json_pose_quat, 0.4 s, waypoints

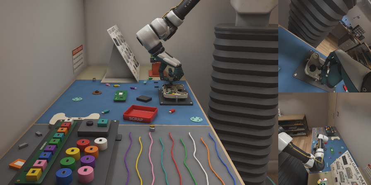R 288 -299 63, 1 1 -100, -29 96 1, 9, tips 18 29 107, 18 62 108, 7 44 68, -10 41 61, -21 40 55. Base. Camera 1354 -30 372, -89 -35 -31, -36 93 0
{"arm": {"position": [0.288, -0.299, 0.063], "rotation": [0.003, -0.144, 0.990, 0.003], "gripper": 0.009, "thumb": [0.018, 0.029, 0.107], "index": [0.018, 0.062, 0.108], "middle": [0.007, 0.044, 0.068], "ring": [-0.010, 0.041, 0.061], "little": [-0.021, 0.040, 0.055]}, "base": [0.000, 0.000, 0.000]}

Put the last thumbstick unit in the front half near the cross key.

{"arm": {"position": [0.281, -0.293, 0.055], "rotation": [0.000, -0.160, 0.987, 0.002], "gripper": 0.006, "thumb": [0.017, 0.030, 0.106], "index": [0.019, 0.058, 0.106], "middle": [0.007, 0.044, 0.069], "little": [-0.021, 0.040, 0.056]}}
